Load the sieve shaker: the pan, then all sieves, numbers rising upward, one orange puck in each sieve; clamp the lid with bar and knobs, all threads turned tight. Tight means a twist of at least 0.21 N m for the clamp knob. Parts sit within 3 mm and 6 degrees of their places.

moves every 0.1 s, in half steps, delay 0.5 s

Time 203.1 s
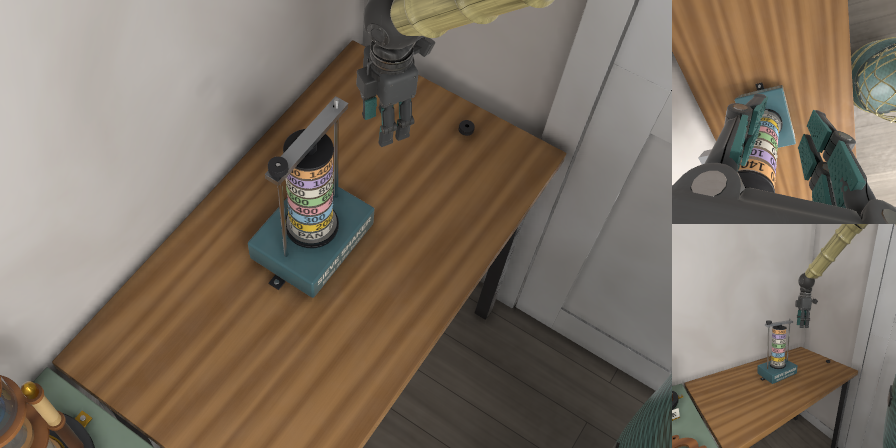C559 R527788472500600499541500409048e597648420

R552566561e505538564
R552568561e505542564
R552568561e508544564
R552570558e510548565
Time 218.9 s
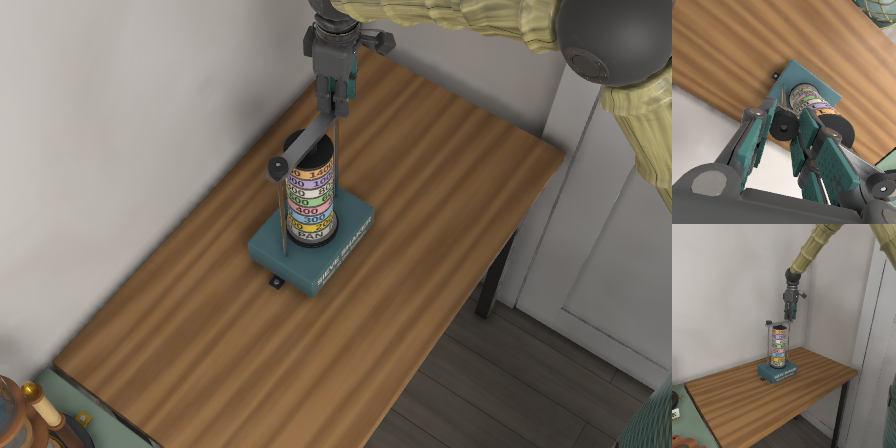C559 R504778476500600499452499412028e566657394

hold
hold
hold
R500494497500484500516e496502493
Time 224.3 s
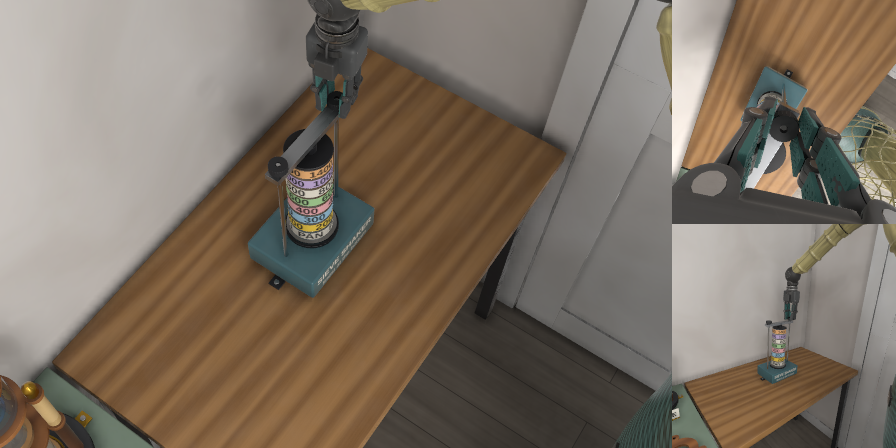C559 R504778476500600499582500443027e585653418

R500494500503602500500
R500494500501602499500
R500492500501594499500e451528442
R500492500501558499500
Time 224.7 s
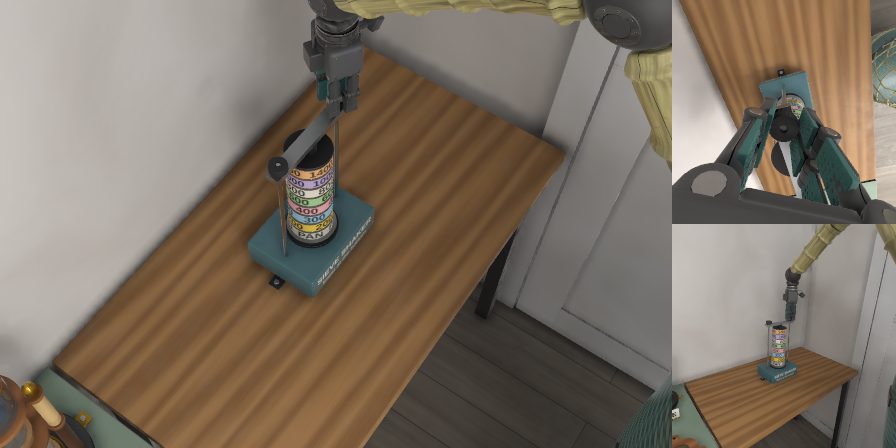C559 R504778476500600499520499402027e574654403

hold
R500492500503502500500
hold
hold
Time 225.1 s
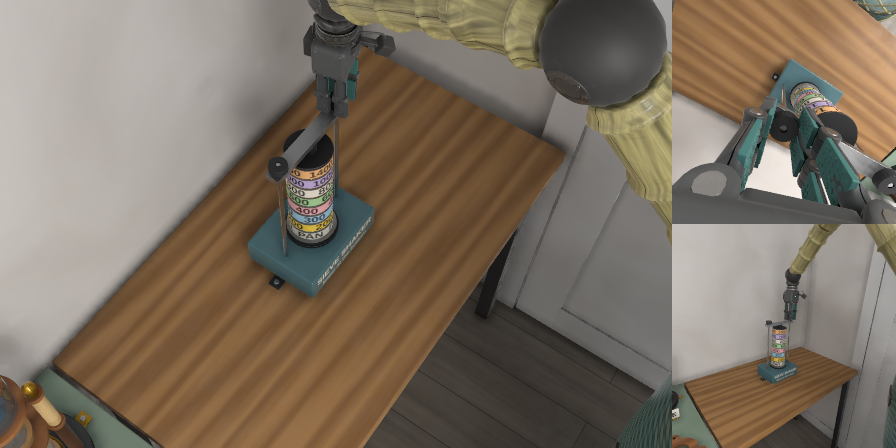C559 R505778476500600499455499411027e564658392

R501498499500500500500
hold
hold
hold
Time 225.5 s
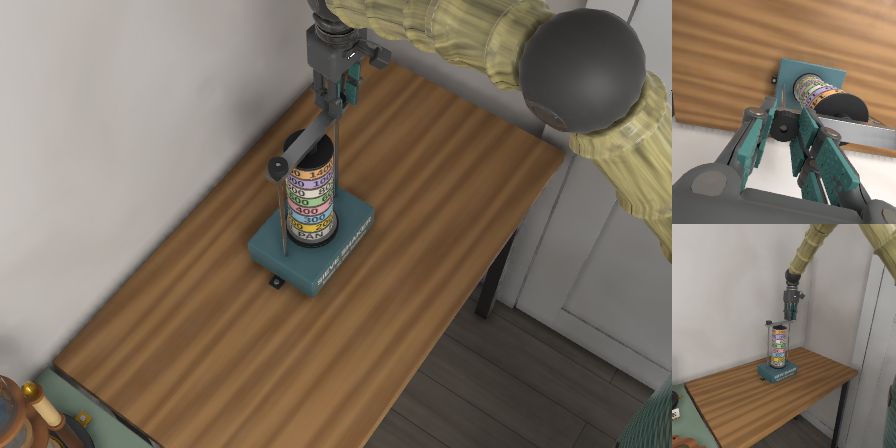C559 R505778477500600500433500426027e560661388

R500496500501482499517
R501494501501464499500
R501494501500436500500
R500498500500414500500
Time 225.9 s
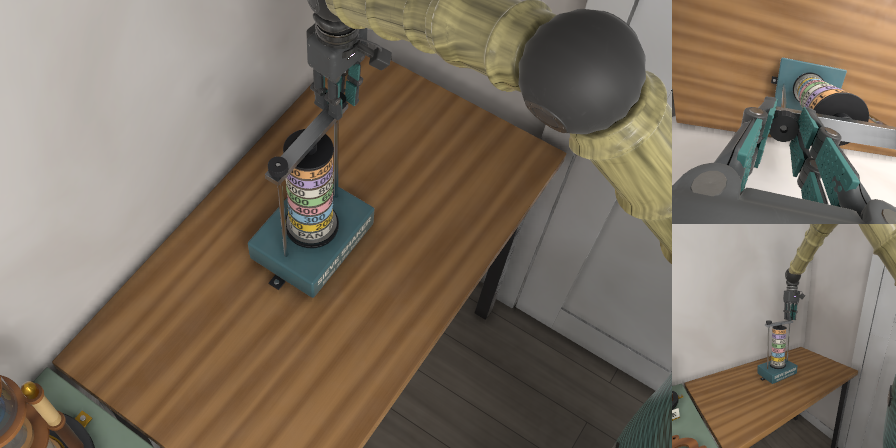C559 R505778477500600500433500426027e560661388

R500500500500404500500e556474562
R501500499500402500500
R501498499499400499500
R500500500499400499500
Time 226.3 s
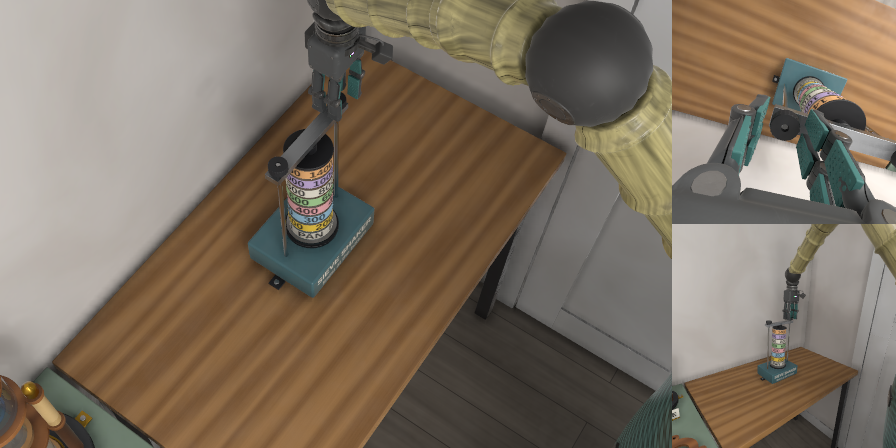C559 R505777477500600500455500411044e564658392

R499500499500402500500e556494571
R500500500500402500500
R501498499500402500500
R501500499499402499500
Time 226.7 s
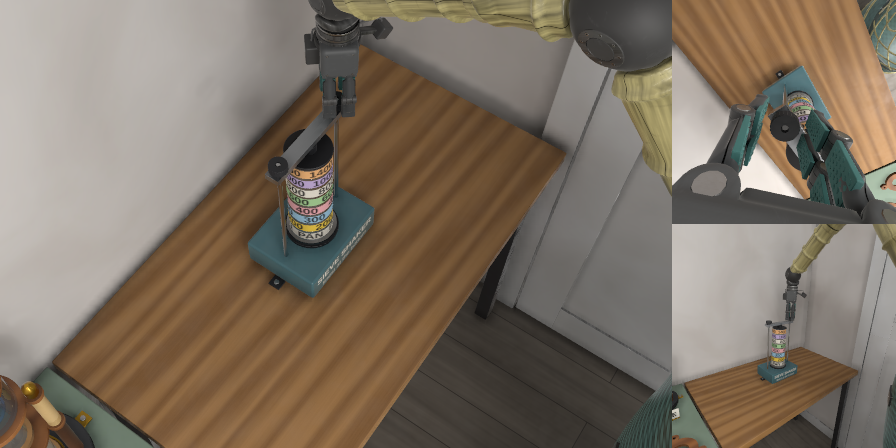C559 R505777477500600500527500404044e576654405

R499500499499402499500e553512576
R499500501500400500500
R501502501500400500500
R500502497499402499500
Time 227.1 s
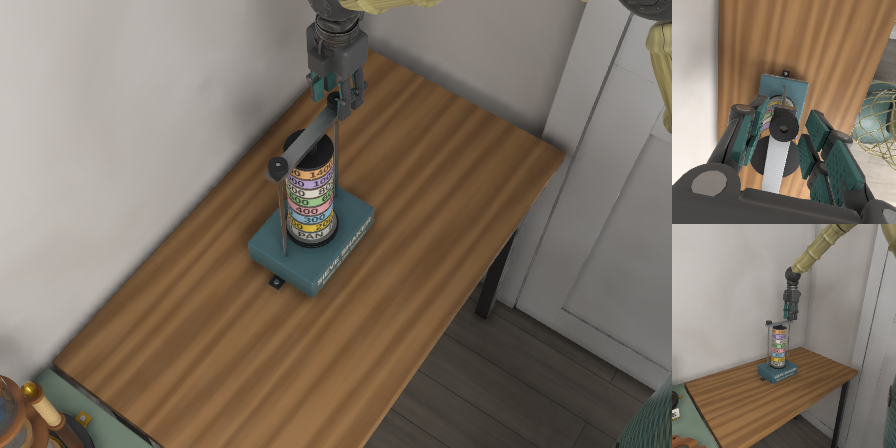C559 R505777477500600500580500440044e585653416

R499500496499402499500e546528572
R499498499500402500500
R501500501500402500500
R501500499499402499500e538540566
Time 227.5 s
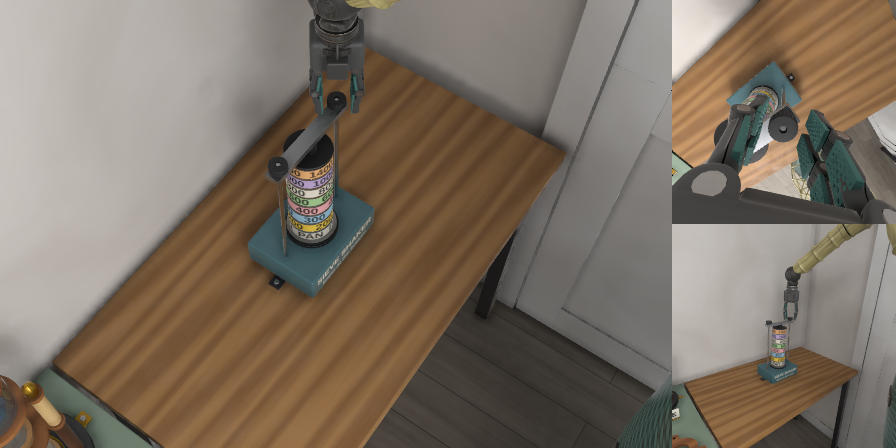C559 R505777477500600500598500520044e598656435

R499500496499402499500
R499500499500408500500
R500500500500442500500
hold
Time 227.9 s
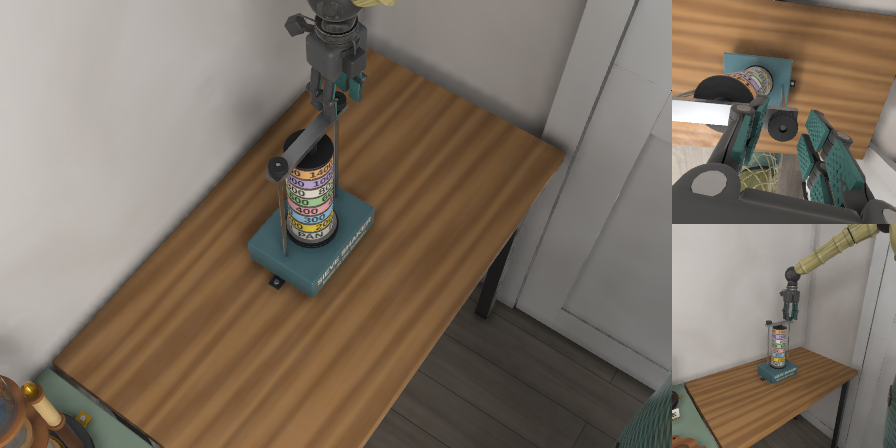C559 R505777477500600500559500581044e607662450

R500500497500498500500
hold
R501500499500502500474
R500500500500516500500
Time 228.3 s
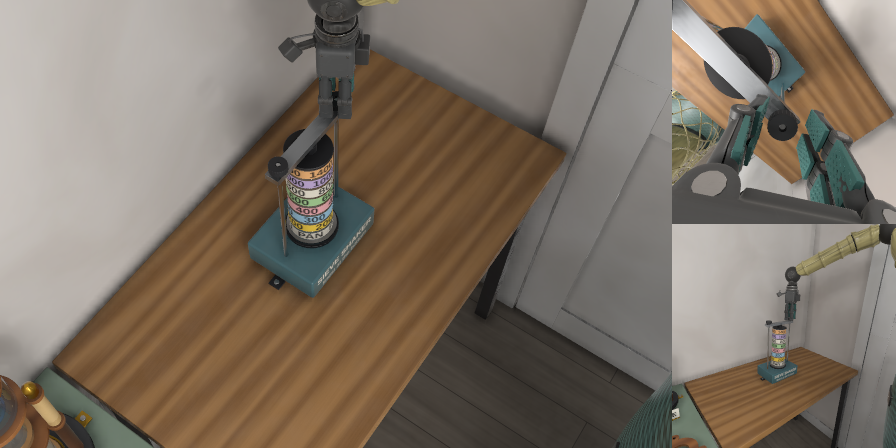C559 R504777477500600500501500600044e613670460

R499498499500534500500e493490487
R500498500500562500500
R501498501500586500500
R501496501501598501500
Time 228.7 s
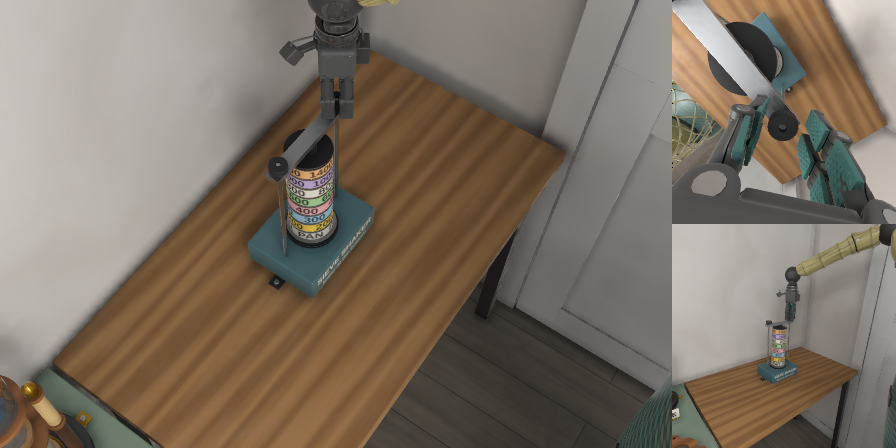C559 R505777477500600500500500600043e613670460

R501496501503600500500e465462437
R501496501501600499500
R501496501500600500500
R501496501503600500500
